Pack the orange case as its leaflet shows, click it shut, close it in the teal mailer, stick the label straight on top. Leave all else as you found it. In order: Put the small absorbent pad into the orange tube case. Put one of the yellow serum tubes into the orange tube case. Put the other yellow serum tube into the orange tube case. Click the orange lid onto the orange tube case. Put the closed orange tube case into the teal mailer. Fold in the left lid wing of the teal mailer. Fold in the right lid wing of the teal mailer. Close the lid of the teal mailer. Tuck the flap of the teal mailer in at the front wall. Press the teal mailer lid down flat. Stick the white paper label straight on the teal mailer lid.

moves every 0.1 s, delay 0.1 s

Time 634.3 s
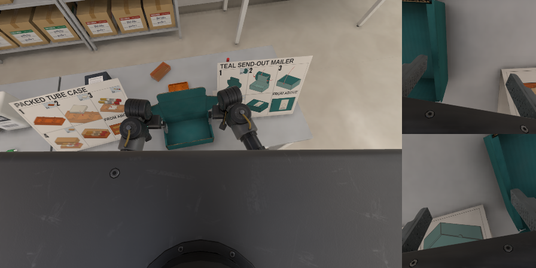C570 R528689335500600500400500500110e557638263 L446689323500600500400500500110e436641246

hold
L499500500
L496499500501501501500
L489498501501501503500
L481497502502502505500
L472495503503504507500
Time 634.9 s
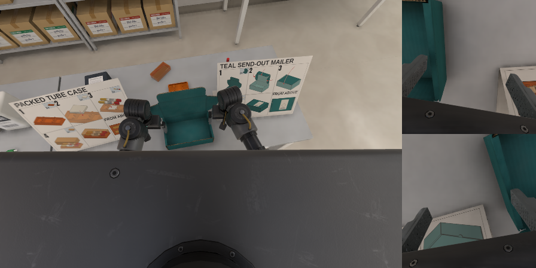C570 R528689335500600500400500500110e557638263 L444688323498600501400498501110e435641246

L466493503505505509500
L460490503505506511500e459495496
L455487503505508512500e452493497
L450484503505510514500e447489497
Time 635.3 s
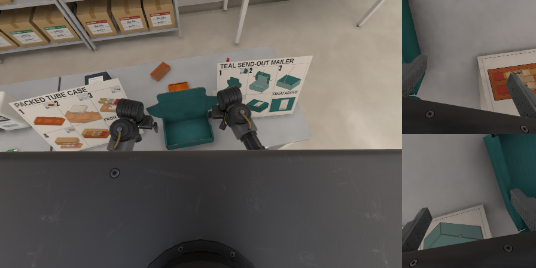C570 R528689335500600500400500500110e557638263 L432686324488599507401487506110e424640245

L448481503506511515500e444486496
L447478502506511516500e440480496
L447475500505513516500e439475496
L448473498504514517500e438469496
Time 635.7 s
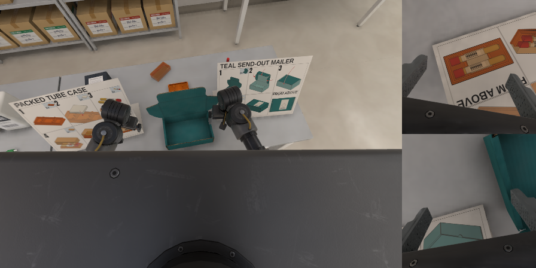C570 R528689335500600500400500500110e557638263 L412679326470594517407467518110e402635244

L449470496503515517500e438464496
L452469495502515517500e439458497
L455468493500515517500e443454498
L458467492499516517500e446449499
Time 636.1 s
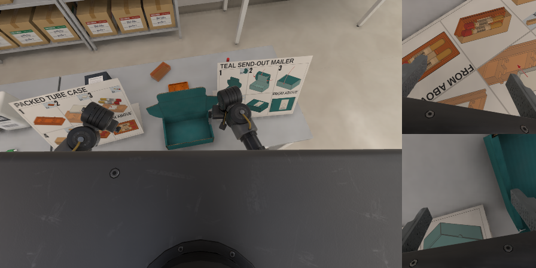C570 R528689335500600500400500500110e558638263 L393668325454585528422447532110e378622242

L461467490498516516500e451447499
L463467488497515515500e455444500
L467468487496514514500e462444501
L470469486495513513500e467444501
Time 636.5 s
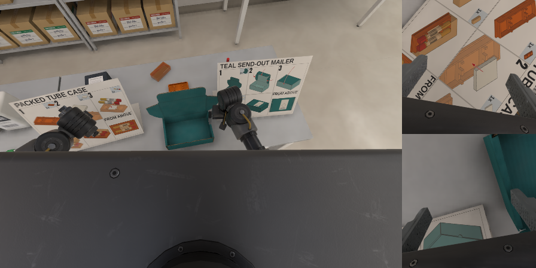C570 R528689335500600500400500500110e558638263 L378655321444574537443433548110e359601242

L474471486494511512500e473447502
L476473486494510511500e478449502
L479475487495509510500e482451503
L482478487495508509500e486456502
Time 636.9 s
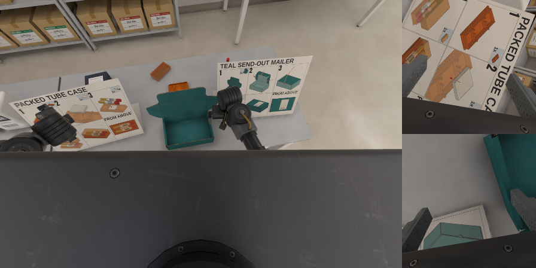C570 R528689335500600500400500500110e558638263 L367644316439567542463429560110e348580243

L485481489495506507500e490464502
L489484491496505506500
L492488493497504505500
L494491495
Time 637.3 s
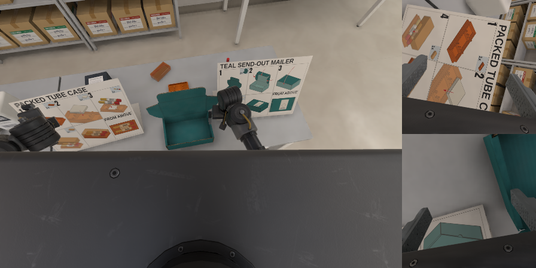C570 R528689335500600500400500500110e558638263 L361636311436564544476430567110e343565244

L497495497499501502500
hold
L500500500499500500500
hold
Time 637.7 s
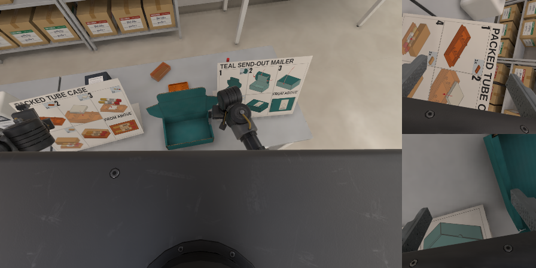C570 R528689335500600500400500500110e558638263 L359634310435562544481430569110e342561244

hold
hold
hold
L501500502501500500500
L501500506502501499500
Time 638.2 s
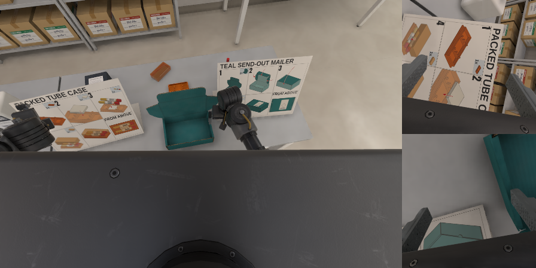C570 R528689335500600500400500500110e558638263 L359634310435563544480431570110e343561244

L501500510503502498500
L501500513504503498500
L502500516505503497500
L503500519506504497500e499495506
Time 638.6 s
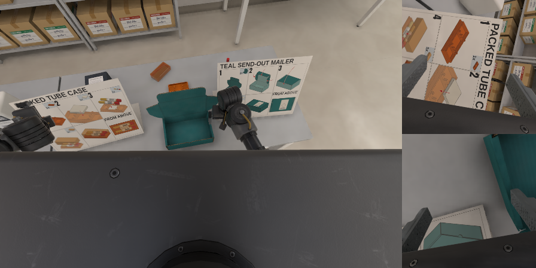C570 R528689335500600500400500500110e558638263 L359634313437562547480429568110e343561244

L503501521506504495500e499496508
L502501522507504494500e499493507
L503503522506504493500e499495504
L502503522505504492500e498493504
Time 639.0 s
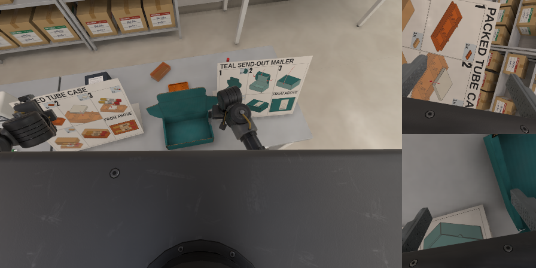C570 R528689335500600500400500500110e558638263 L360635321444561555479425563110e342560247

L502504521504504491500e499494504
L500505519503503490500e498493504
L499506516502502489500e499493504
L497505514501500488500e499491505
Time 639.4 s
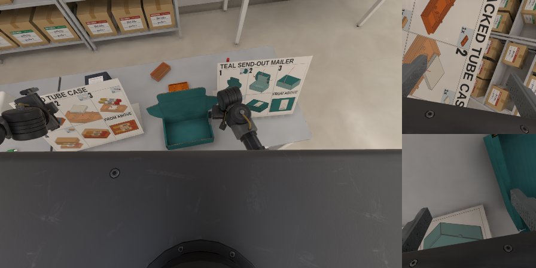C570 R528689335500600500400500500110e558638263 L361636329453564562474424559110e342558248

L495506510499499487500
L493506507497497486500
L491507502495495485500
L489506499494493485500
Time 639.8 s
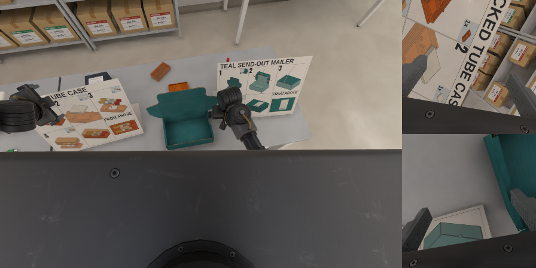C570 R528689335500600500400500500110e558638263 L359639334464571561461429559110e342555250

L487505495493490485500
L486504490492488485500e498492502
L486502486491486485500e498491501
L486500483491484485500e498492500
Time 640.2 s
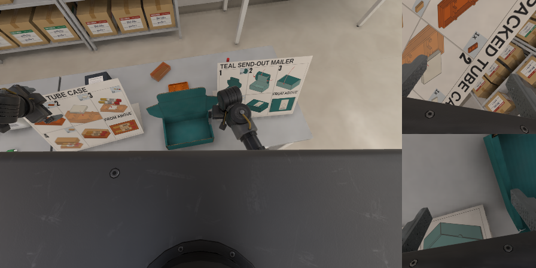C570 R528689335500600500400500500110e558638263 L354641332473582550441445558110e342553250

L486500479490482485500e499495500
L488498478490481486500e500495499
L489496477489481487500e500496499
L491494476489481488500e500497499
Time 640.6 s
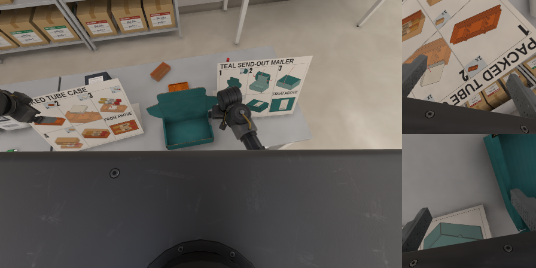C570 R528689335500600500400500500110e558638263 L349641325480592534419465548110e342550249

L493493476489481489500e500497499
L495493477490481490500e500497499
L497492478491482491500
L498492479491483492500
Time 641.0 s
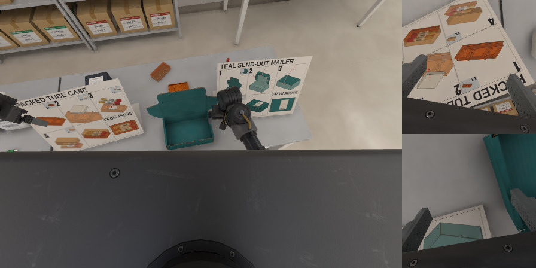C570 R528689335500600500400500500110e558638263 L346639316488598517406484529110e342549249

L499492482492485493500
L500493484493486494500
L501494487494489495500
L501495490496491496500
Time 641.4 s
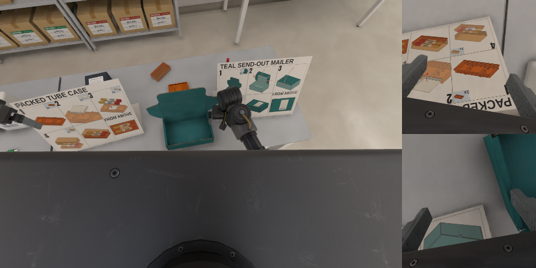C570 R528689335500600500400500500110e558638263 L346636309496600505401495509110e342548249

L501496493497494497500
L501498495498496498500
hold
hold
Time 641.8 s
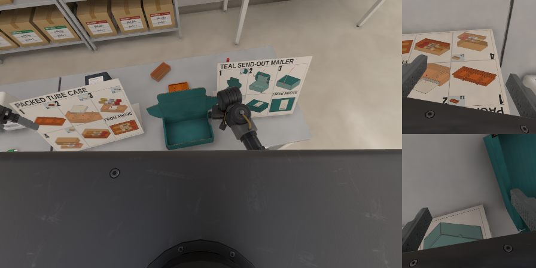C570 R528689335500600500400500500110e558638263 L346634306500600500400500500110e342548248

hold
hold
R500498500 L500498500
L499499501500501500500
L497502503500504499500
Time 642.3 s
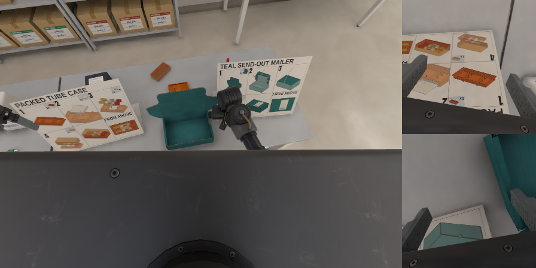C570 R528689335500600500400500500110e558638263 L346634305500600500400500499110e342548248

L493507505499508498500
L488510507499513497500
L483512509499516497500e502504514
L478512511500519498500e502502517
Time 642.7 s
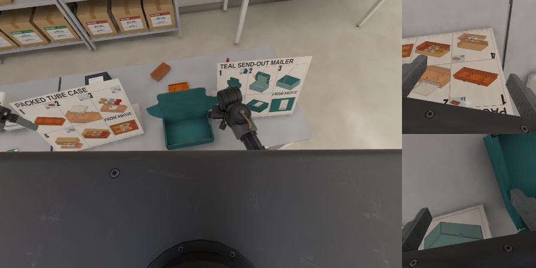C570 R528689335500600500400500500110e557638263 L343636307503600499400503509110e342549251

L472509513501521499500e503500519
L469506512501522500500e503499519
L466501511501522501500e504497519
L466497510502520503500e503494516
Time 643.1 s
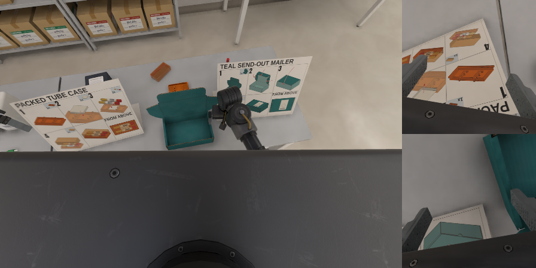C570 R528689335500600500400500500110e558638263 L334640311505600498406505535110e343550258

L469494507502517504500e503493513
L475494505502512504500e502494509
L484495503501508502500
hold
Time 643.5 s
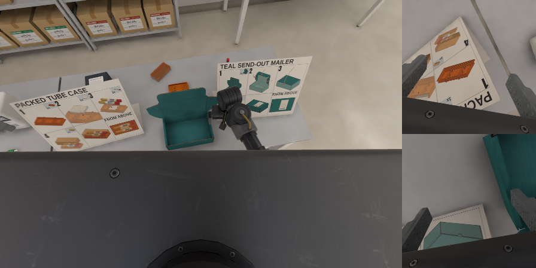C570 R528689335500600500400500500110e558638263 L322639315501600500417501556110e344548263

L498499500
hold
hold
R501500500
R504499503502499499500
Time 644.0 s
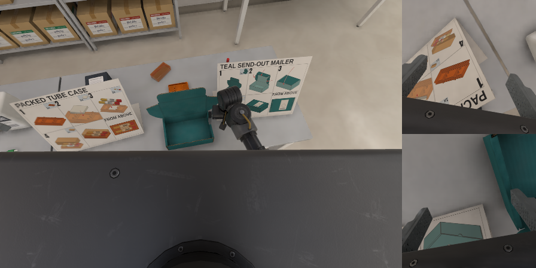C570 R528689335500600500400500500110e558638263 L320638315501600500419501558110e344548264

R509498507505496497500
R514496513509493495500
R520494517513490493500
R524492521516487492500
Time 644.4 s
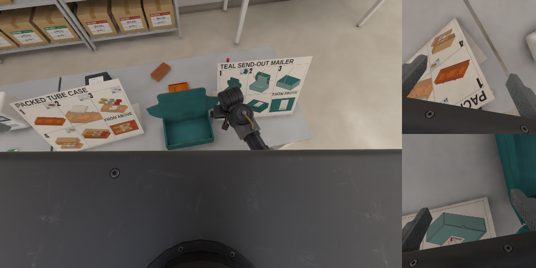C570 R531688338504600508400505494110e562639264 L320638315501600500419501558110e344548264

R527490520517483491500
R527490517518480490500
R525491511517477490500
R525494503516475490500
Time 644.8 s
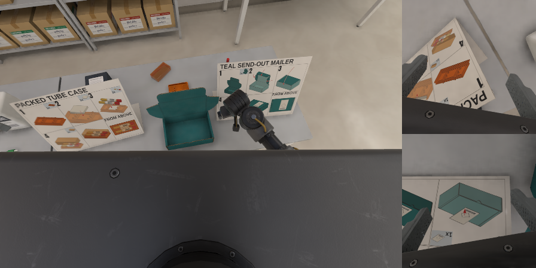C570 R541684345512594532406521474110e580637266 L320638315501600500419501558110e344548264

R524496494513473491500
R525501483509473492500
R525504474506473493500
R526507465503475494500
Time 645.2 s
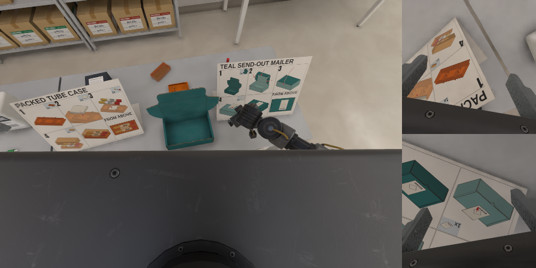C570 R550683342509586551423538449110e605629268 L320638315501600500419501558110e344548264

R528509460500477495500e553468492
R528509457497480496500e546468491
R526508459496483497500e539470493
R523506462495487498500e531473493
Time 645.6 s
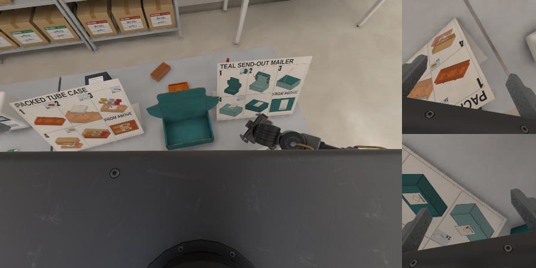C570 R561686327499586552444542429110e625617266 L320638315501600500419501558110e344548264

R518505470495491498500e523479495
R513503479497494499500e514485497
R506502489
R502501496499499500500 L500500500
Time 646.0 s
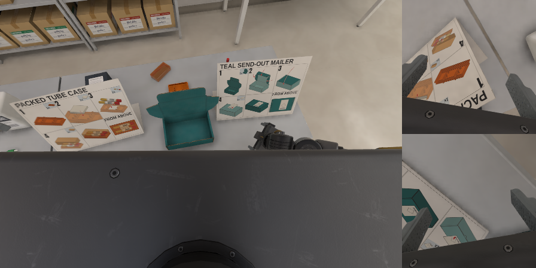C570 R567688316495588547454540421110e635608263 L320638315501600500419501558110e344548264

hold
hold
hold
hold
R501500499500499500500
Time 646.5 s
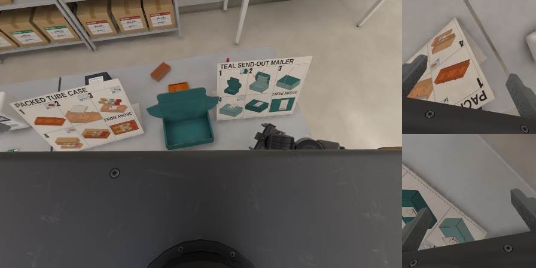C570 R567688316495588546454539420110e636607263 L320638315501600500419501558110e344548264

R501501499499495499500e503495505
R503502497498491499500e506489511
R507503496497487498500e509482517
R513505491495484497500e512475520
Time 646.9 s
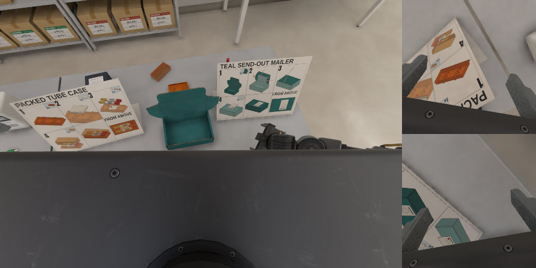C570 R568688315492589545461538416110e637605265 L320638315501600500419501558110e344547264

R522506486493482496500e514469521
R532507480490482495500e515465521
R542506474487484493500e516462518
R551504470484486492500e515461515
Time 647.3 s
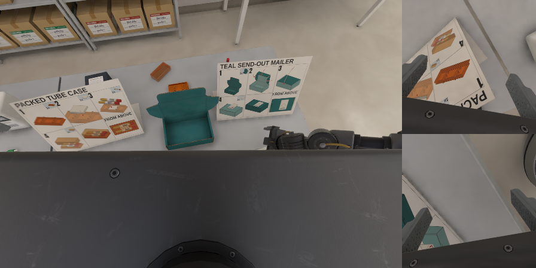C570 R577690309489594534483531407110e642595272 L320638315501600500419501558110e344547264

R556500467483489492500e514462511
R556497467483492492500e513465507
R550495468484495493500e511470504
R542494472486498494500e508476502
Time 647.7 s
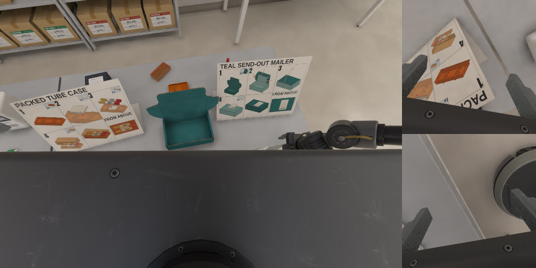C570 R597690297495599512499512401110e647581276 L320638315501600500419501558110e344548264

R531495478490499496500e506483501
R518496487494500497500
R508498495
hold
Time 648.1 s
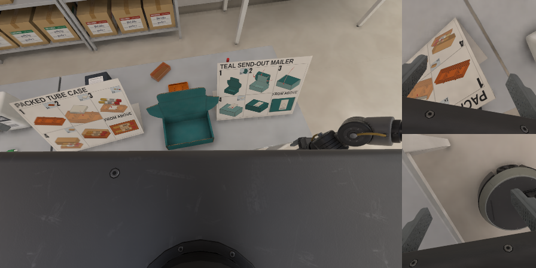C570 R608688290500600500500500400110e650573277 L320638315501600500419501558110e344547264

R500500500
hold
L500500499500500501495
L496499494500503501500
L491499487500507500486
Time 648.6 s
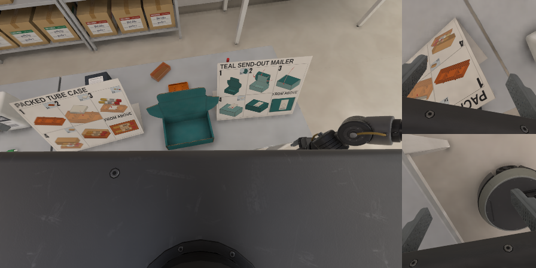C570 R608688290500600500500500400110e650573277 L320638315500600500419500558110e344548264

L483501476500511500500
L478503468500515500492
L473504463500518500500
L472504462500519500491
